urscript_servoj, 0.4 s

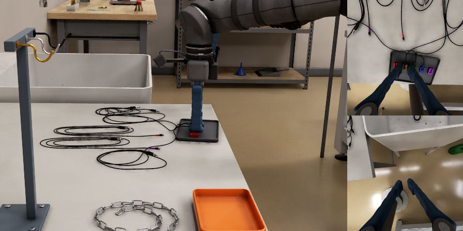R joints 49 42 -32 99 111 -142 86, 579 -330 948, 18 0 -98, 1 -100 0, 15. L joints 84 10 -103 46 123 -91 51, 684 112 847, 0 0 -100, -20 -98 0, 16. Camera 876 1293 1231, -11 -95 -29, -99 11 2
servoj([0.8522, 0.7341, -0.5588, 1.7219, 1.9291, -2.4704, 1.5034]) # right
rq_move(224) # right
servoj([1.4707, 0.1767, -1.7927, 0.8006, 2.1391, -1.5887, 0.8931]) # left
rq_move(223) # left

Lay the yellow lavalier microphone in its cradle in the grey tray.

servoj([0.8525, 0.7345, -0.5594, 1.7229, 1.9298, -2.4705, 1.5044]) # right
servoj([1.5092, 0.2521, -1.8266, 0.9681, 2.0616, -1.4728, 0.9466]) # left
rq_move(218) # left
